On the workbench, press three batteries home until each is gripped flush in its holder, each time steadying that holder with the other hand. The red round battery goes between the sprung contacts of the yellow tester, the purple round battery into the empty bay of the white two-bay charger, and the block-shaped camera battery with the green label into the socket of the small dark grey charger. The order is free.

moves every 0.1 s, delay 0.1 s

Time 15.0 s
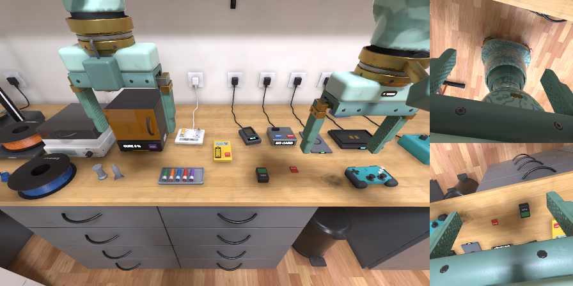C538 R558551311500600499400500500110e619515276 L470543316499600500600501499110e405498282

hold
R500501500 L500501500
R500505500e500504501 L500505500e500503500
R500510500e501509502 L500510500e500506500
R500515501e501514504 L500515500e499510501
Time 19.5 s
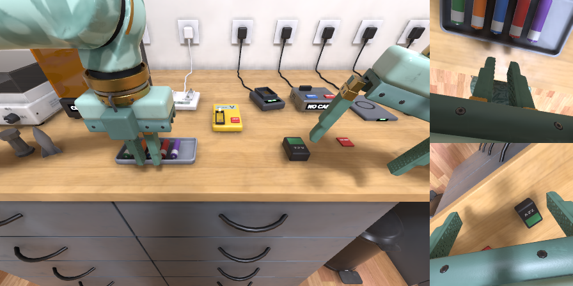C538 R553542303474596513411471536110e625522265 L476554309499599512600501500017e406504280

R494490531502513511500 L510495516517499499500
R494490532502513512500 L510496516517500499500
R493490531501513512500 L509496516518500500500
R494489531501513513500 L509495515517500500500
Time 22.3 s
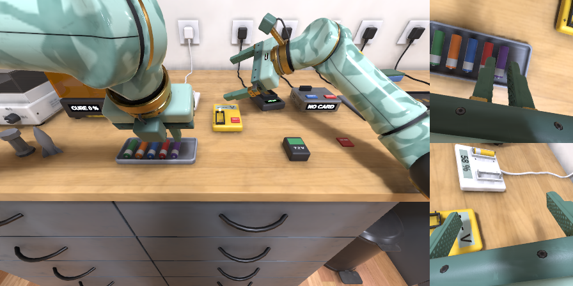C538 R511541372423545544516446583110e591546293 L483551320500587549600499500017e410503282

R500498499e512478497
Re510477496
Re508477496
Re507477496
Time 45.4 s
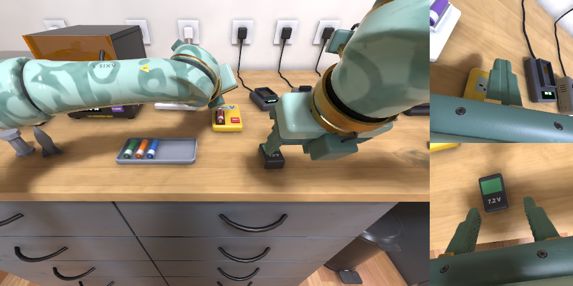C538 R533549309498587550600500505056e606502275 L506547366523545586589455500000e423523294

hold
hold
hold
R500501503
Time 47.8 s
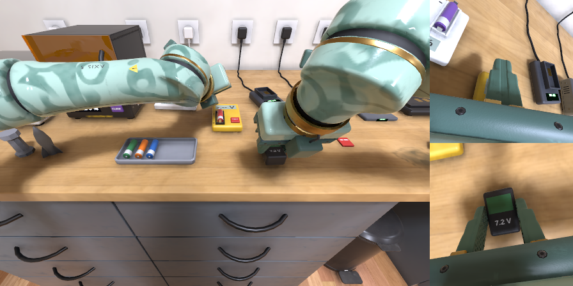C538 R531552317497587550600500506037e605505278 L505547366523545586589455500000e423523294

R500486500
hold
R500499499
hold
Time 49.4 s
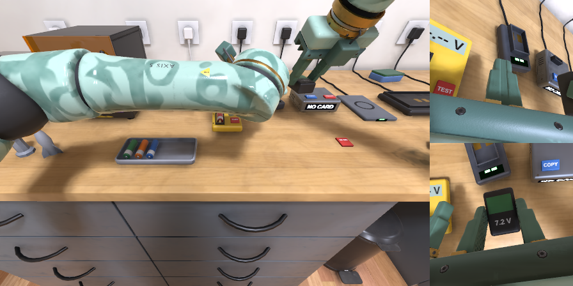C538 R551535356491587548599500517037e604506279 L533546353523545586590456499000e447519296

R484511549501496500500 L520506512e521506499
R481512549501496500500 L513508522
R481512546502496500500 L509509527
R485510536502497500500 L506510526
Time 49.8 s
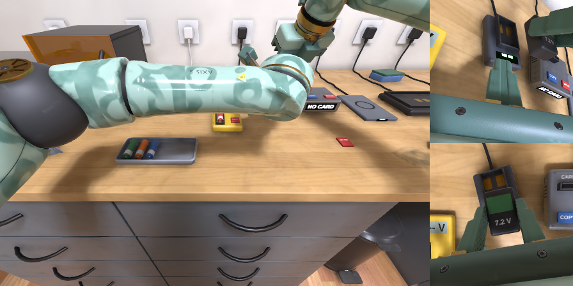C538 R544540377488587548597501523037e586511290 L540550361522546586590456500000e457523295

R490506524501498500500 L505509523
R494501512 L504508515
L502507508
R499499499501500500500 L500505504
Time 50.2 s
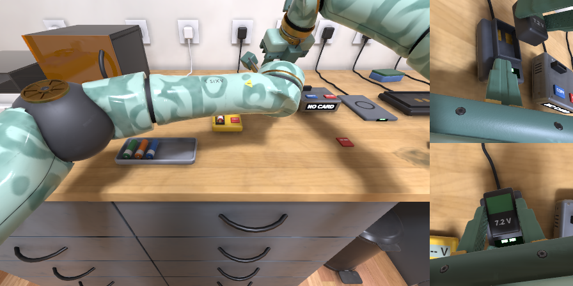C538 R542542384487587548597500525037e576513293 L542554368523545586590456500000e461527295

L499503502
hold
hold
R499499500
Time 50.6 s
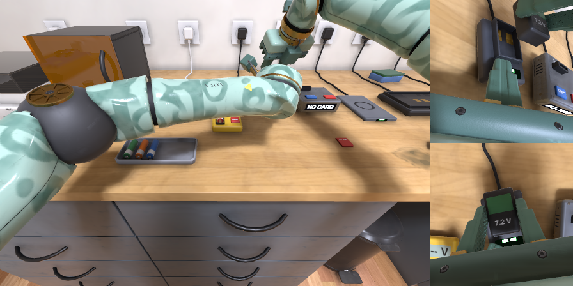C538 R542542384487586549597500525037e577513293 L542554368523545586590456499000e461528296

R499500499
R499505497
R499511496
R499514496
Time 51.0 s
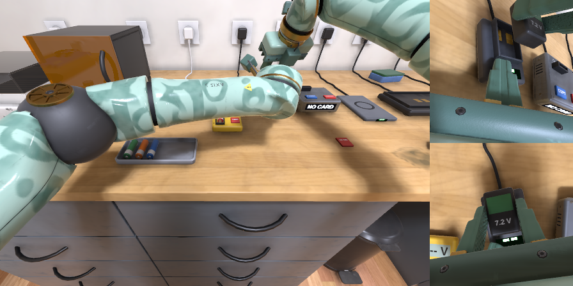C538 R541545383487586549597500525037e579514293 L542554368523545586590456499000e461528296

R499513497500499500500
R499512498
R499510499
R500510500
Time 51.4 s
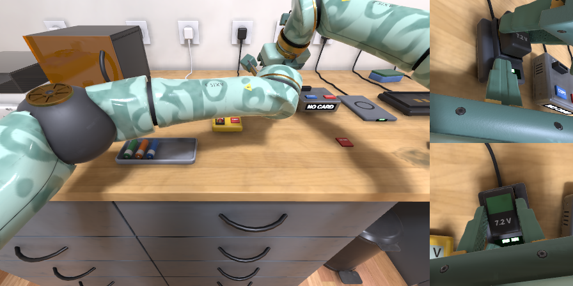C538 R541549383487586549597500525037e582516293 L542554368523545586590456499000e461528296

R500515500499500499500
R500517500
R500519500
R500519500
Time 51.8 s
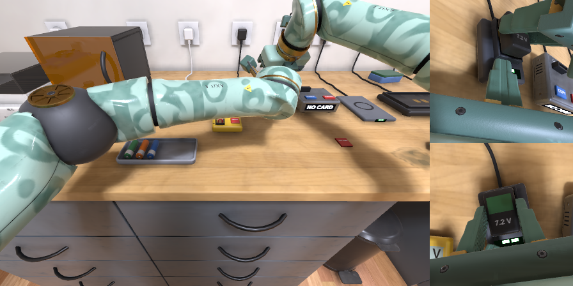C538 R541550383486585551597501525037e584517293 L542554369523545587590456499000e461528296

hold
hold
R499515500
R499511500
R500505500
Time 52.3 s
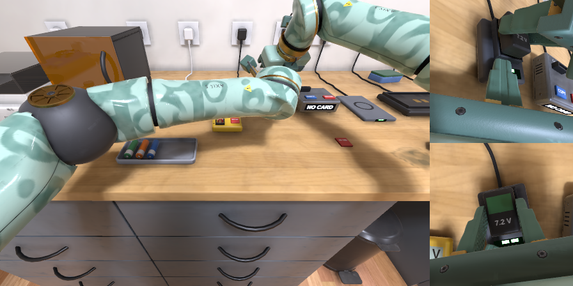C538 R541550383486585551597501525037e584517293 L542554369523544587590456499000e461528296

R500500500
R500498500
R500496500
hold
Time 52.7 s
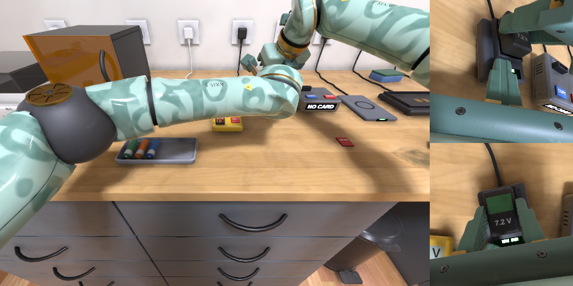C538 R541549382488587548597500525037e581516293 L542554368523545586590456499000e461527296

hold
hold
hold
hold
hold
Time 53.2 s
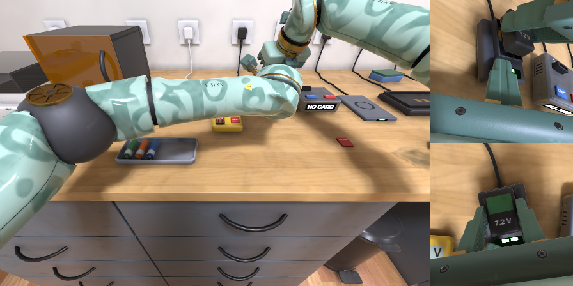C538 R541548382488587548597500525037e581516293 L542554368523545586590456499000e461527296

R500501500
hold
hold
hold
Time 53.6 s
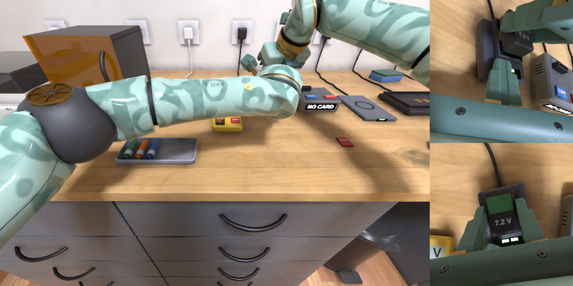C538 R541549383488587548597500525037e581516293 L542554368523545586590456499000e461527296

R501500501
hold
R500502500
R500504500
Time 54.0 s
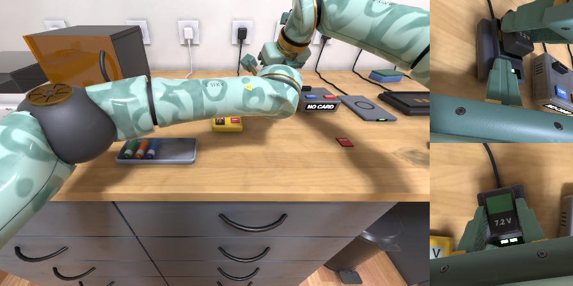C538 R541549383487587548597500525037e581516293 L542554368523545586590456499000e461527296

R501506500
R500507500
R500509500
R501511500
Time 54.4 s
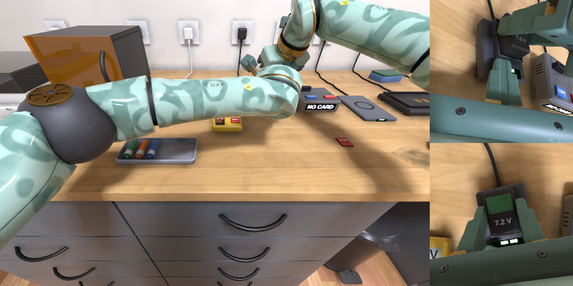C538 R541551383487586549597500525037e582517293 L542554368523545586590456499000e461528296

R501511500
R501512500
hold
R500509500
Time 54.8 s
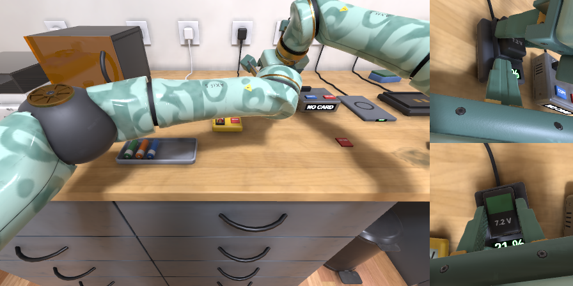C538 R541552383487586550597500525037e583518293 L543554369523545586590456499000e461528296

hold
hold
R500508500498500499510
R500506500498500499519
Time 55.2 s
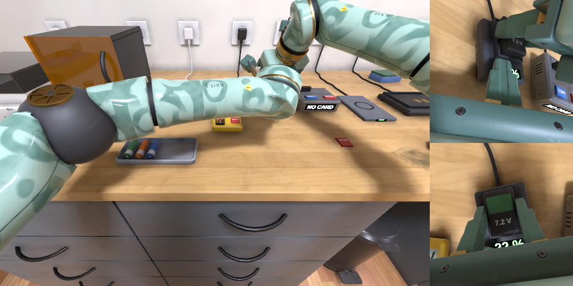C538 R541552383487586550597500525042e583518293 L542554369523545586590456499000e461528296

R499503501
R499496501
R500492500 L499501501
R500491500 L498497498499500500510
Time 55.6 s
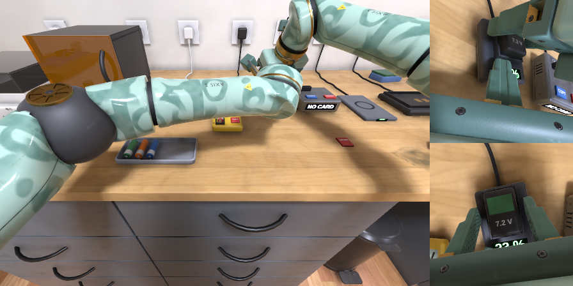C538 R541551383488587548597500525056e582517293 L542554368523545586590456499000e461527296

R501484498 L496488493499500500507e494489500
R504475494498500500538 L493479488497500501540e491483499
R511470487496500499500 L488470483494500502540e487479498
R518468480494500498540 L482466480490500502540e484475497
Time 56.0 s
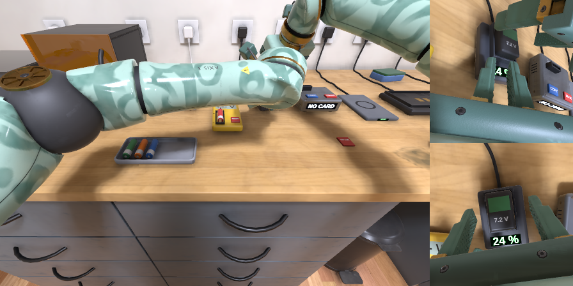C538 R543542380488588546597500525094e581512291 L539545363522549584590457501044e457521295

R522468476492500498516 L479465479488500503540e484473495
R522469475491500498500 L479467480488500504540
R518476480492500498500 L484474484490500503536
R512484486494500499500 L489483489493500502500
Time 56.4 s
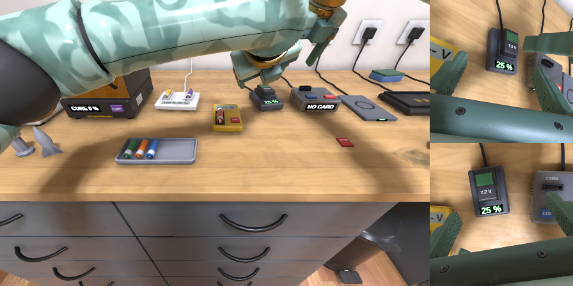C538 R553529370491593535597500526110e582503288 L531532355520564574592462508110e451511293

R506493493497500499500 L494492495496500501500
L498497498
hold
hold
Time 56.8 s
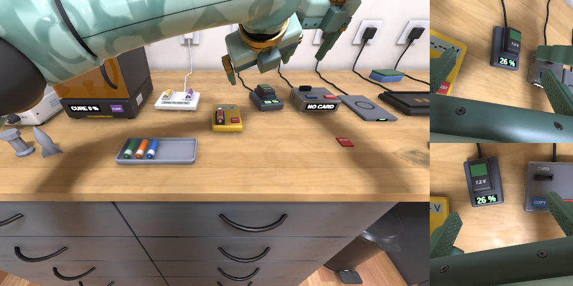C538 R554528369491594533597500526110e582502287 L530530354520566573592463509110e450509292

R500499499
hold
hold
R500498499
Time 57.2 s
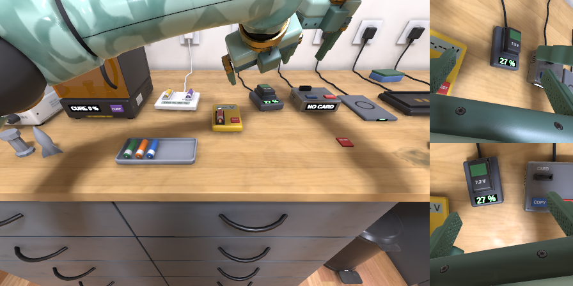C538 R554528369491594533597500526110e582502287 L530530354520566573592463509110e450509292

hold
hold
hold
R495506504502501501468 L503505503502500499473
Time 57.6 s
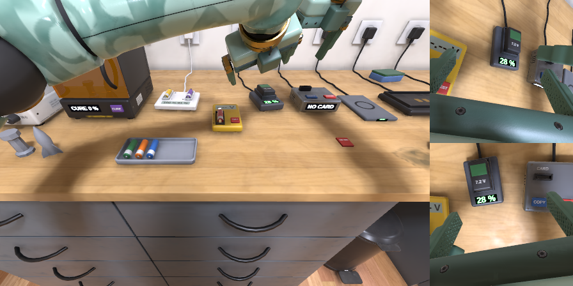C538 R554527369491594534597500525107e581502287 L530531355520565573592463508110e450509292

R488513510504502501460 L508512508505501498460
R480523519507503501460 L514523515509502497460
R475529525509503502460 L518530521512503497460
R475532525509503502460 L519532521512503497460
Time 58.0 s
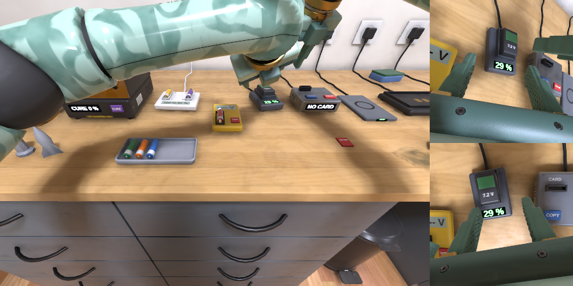C538 R546537377491591542598500522030e580508290 L535539361524556579591459502035e453517295

R479529521508503502478 L517530519511502497465e510524504
R487520512506502502500 L512525514508501497500e508518502
R494512504 L507520509504501498500
L503515505
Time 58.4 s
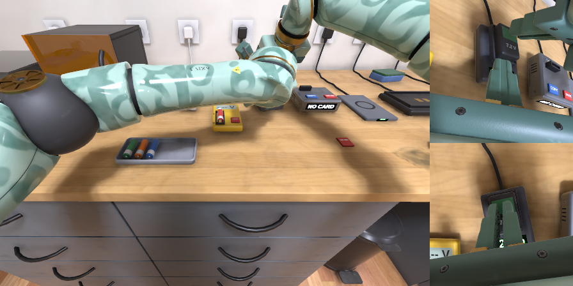C538 R540547383490587549598500519006e579514293 L541551367527546585589456495000e456526296

L501511502
L500507500
L500504499
R500500500
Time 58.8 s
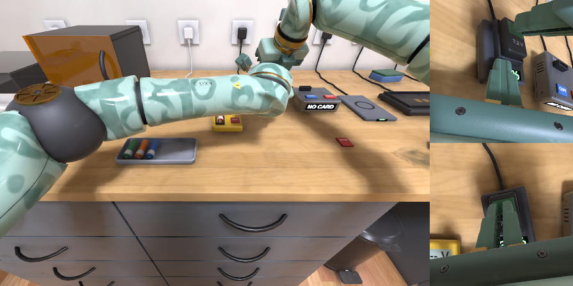C538 R540547383490587549598500519006e579515293 L541554368527545585589455495000e457528296

hold
hold
hold
R500502499
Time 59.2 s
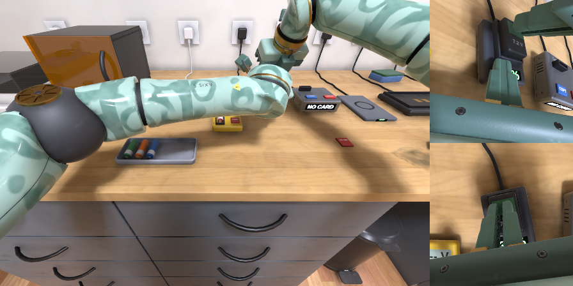C538 R540547383490587549598500519006e579515293 L541554368528545585589455495000e457528296

R500504499
R500506500
R500507500
R500507500
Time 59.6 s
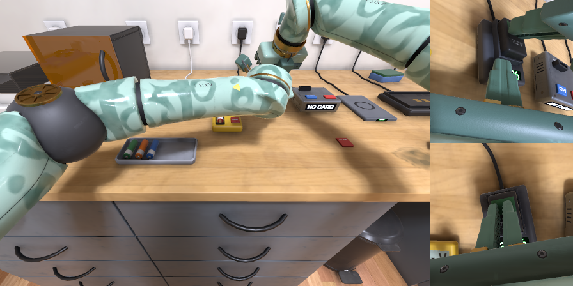C538 R540549383490586549598500519006e580516293 L541554368528545585589455495000e457528297

R501508500
R501508500
hold
hold
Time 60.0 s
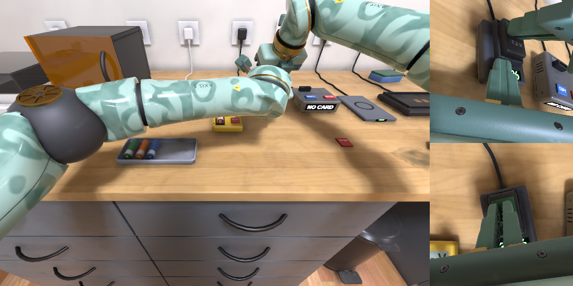C538 R540549383490586550598500519006e581516293 L541554369528544585589455494000e457528297

R501503500
R501497499498500499512 L499502498
R503486496498500499500 L498495495
R506473492498500499540 L496485491497500501540
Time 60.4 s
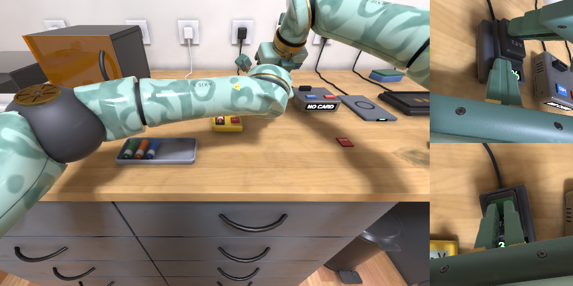C538 R540547382491587548598500519018e579514292 L541553367528545585589455495000e456527296

R512465485495500499540 L489471485495500502540
R518464479493500499540 L483464480491500503540e485471496
R521466476492500499540 L479462478488500504540e485467494
R521469476491500498523 L478462477487499504540
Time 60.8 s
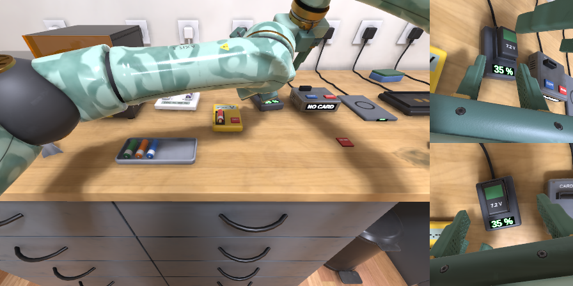C538 R547532374492591541598500519098e580505289 L534540360526556579591459500070e450517295

R516475481493500498500 L481469481488499503540
R510483487495500499500 L487479487491500502500
R506493494 L493490494
hold
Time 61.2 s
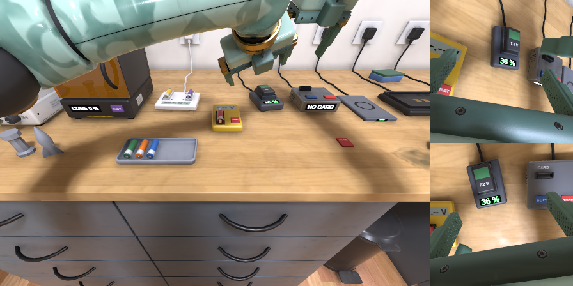C538 R553525369493594534598500519110e579500287 L528531355524566571592462505110e447510293

L500499499
R500499499
hold
hold
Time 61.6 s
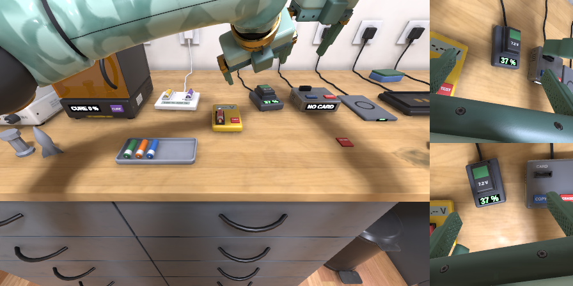C538 R553525369493594534598500519110e579500287 L528530355523566571592462505110e447510293

hold
hold
hold
hold
hold
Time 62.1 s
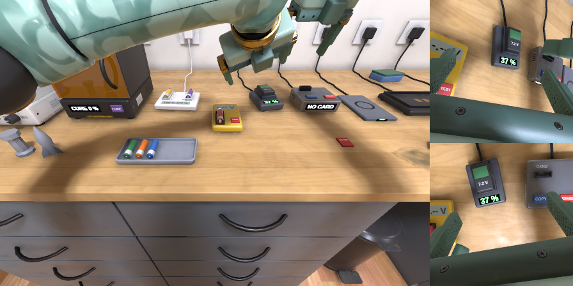C538 R553525369493594534598500519110e579500287 L528530355523566571592462505110e447510293

hold
hold
hold
hold
hold
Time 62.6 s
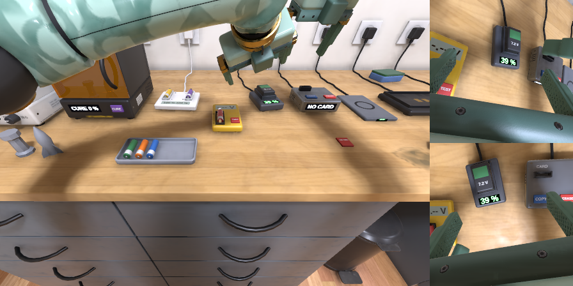C538 R553525369493594534598500519110e579500287 L528531355523566571592462505110e447510293

hold
hold
hold
hold
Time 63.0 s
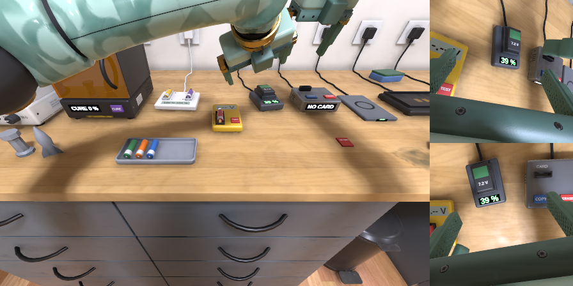C538 R553525369493594534598500519110e579500287 L528531355523566571592462505110e447510293

done
